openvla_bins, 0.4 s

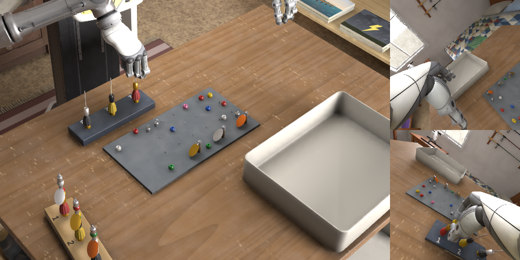R -157 -147 1714, 2 70 71, 67 52 -53, 2, tips 18 38 122, 19 64 123, 7 48 74, -11 44 66. L 175 -304 1600, -5 72 69, -56 -59 58, 104, tips 9 10 133, 25 -112 135, 6 -113 135, -11 -113 131. Camera 1203, 5 -72 -69

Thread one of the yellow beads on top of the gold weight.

127 139 139 128 128 128 0 128 128 128 128 128 128 128 128 128 128 128 128 128 128 128 128 128 128 255 128 128 128 128 128 128 128 128 128 128 128 128
